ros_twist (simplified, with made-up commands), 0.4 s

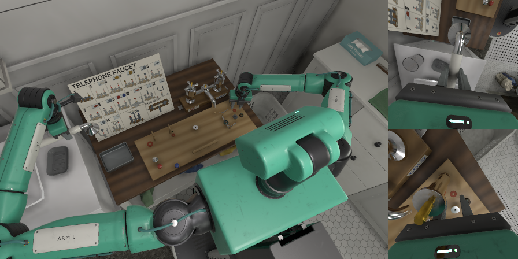R 548 -279 55, 0 0 -100, -39 -92 0, 33. L 506 498 343, 0 0 -100, -99 -13 0, 23. Base. Camera -6 270 1141, 41 -23 -88, -38 -92 7

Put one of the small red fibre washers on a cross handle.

right_twist: {linear: {x: 0.005, y: -0.001, z: -0.065}, angular: {x: 0.02, y: 0.01, z: 0.00}}
right_gripper: {position: 0.033}
left_twist: {linear: {x: 0.000, y: 0.000, z: 0.000}, angular: {x: 0.00, y: 0.00, z: 0.00}}
left_gripper: {position: 0.000}
cmd_vel: {linear: {x: 0.000, y: 0.000}, angular: {z: 0.000}}
